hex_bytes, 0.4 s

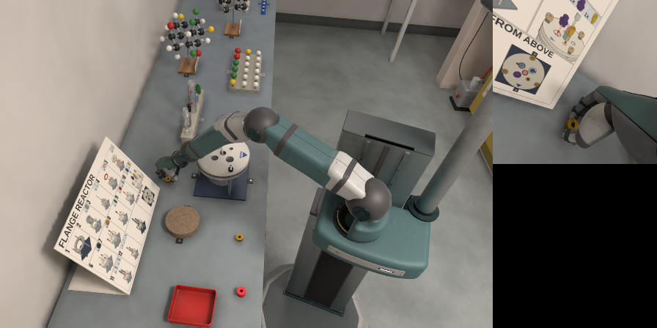R -242 1156 941, 0 100 0, -86 0 51, 20, tips 15 28 124, 21 62 125, 4 63 125. Base. Camera 1173, 4 74 67, 100 -5 0

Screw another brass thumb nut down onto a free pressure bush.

8307DB5A7800800800F588047FB8048067F27FC800800800800800800
